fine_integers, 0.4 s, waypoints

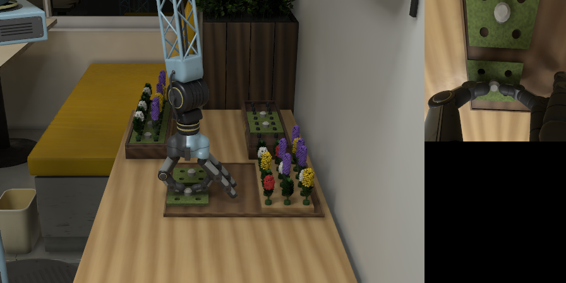R 425 -455 30, 0 0 -100, 87 -50 0, 16, tips 0 -23 158, 30 120 161, 0 17 159, -30 119 162. Base. Camera -223 -1707 780, 46 80 -39, 87 -50 0
42505,-45498,2980,-27156,-15726,21,1616,0,-2258,15766,3034,12005,16101,0,1689,15918,-3034,11925,16168,0,0,0

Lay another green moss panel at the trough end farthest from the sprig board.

43373,-44725,8351,-27155,-15728,21,70,0,-1625,15503,3034,10898,16954,0,886,15616,-3034,10858,16983,25,0,4
